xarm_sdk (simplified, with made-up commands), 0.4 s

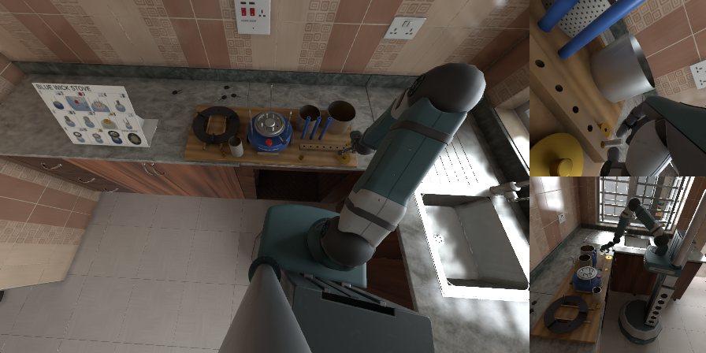R 566 -156 65, 8 -33 -94, 99 10 5, 9, tips 17 30 107, 18 64 108, 6 43 74. Base. Head 12 67. Camera -3 185 831, 38 8 -92, 20 -98 0
arm.set_servo_cartesian([566.4, -155.8, 65.0, 176.8, 19.4, 94.7])
arm.set_gripper_position(78)
arm.move_thumb(17.4, 29.9, 106.6)
arm.move_index(17.7, 63.9, 107.8)
arm.move_middle(6.4, 43.5, 74.0)
base.move(0.0, 0.0, 0.0)
head.move(11.7, 67.1)

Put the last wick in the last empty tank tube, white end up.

arm.set_servo_cartesian([566.6, -155.7, 65.1, 176.8, 19.4, 94.7])
arm.set_gripper_position(0)
arm.move_thumb(17.4, 34.8, 106.6)
arm.move_index(19.0, 55.3, 108.0)
arm.move_middle(6.4, 43.5, 73.9)
base.move(0.1, 0.0, 0.0)
